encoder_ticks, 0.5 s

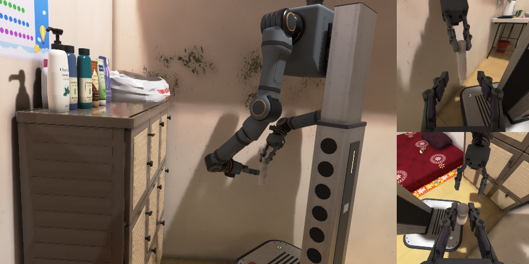R joints -32 -6 102 43 -80 71, 220 -20 714, -5 74 -67, 100 7 0, 23. L joints -7 8 53 78 -91 44, 233 70 671, -17 -95 -26, -98 18 0, 65. Torso joints 749. Camera -512 1143 1049, 71 -69 -16, -69 -72 6
1682,1980,3210,2541,1134,2859,23,1964,2136,2651,2941,1012,2547,65,749

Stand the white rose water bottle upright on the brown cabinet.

1682,1980,3212,2542,1133,2859,0,1972,2068,2612,2887,1060,2526,65,749
